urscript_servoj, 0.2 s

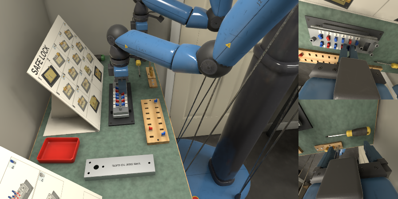R joints 24 -12 119 0 -107 -24, 329 -326 114, 0 0 -100, 0 -100 0, 94. L joints -39 16 77 0 -93 39, 429 -71 58, 0 0 -100, 0 -100 0, 11. Torso joints 828. Base. Camera 419 570 575, -11 -74 -67, -99 13 2
servoj([0.4167, -0.2169, 2.0844, -0.0001, -1.8678, -0.4167]) # right
rq_move(0) # right
servoj([-0.6859, 0.2710, 1.3511, 0.0031, -1.6219, 0.6867]) # left
rq_move(225) # left
set_torso([0.828])
set_base([0.000, 0.000, 0.0000])

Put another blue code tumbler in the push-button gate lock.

set_base([0.000, 0.000, -0.0002])
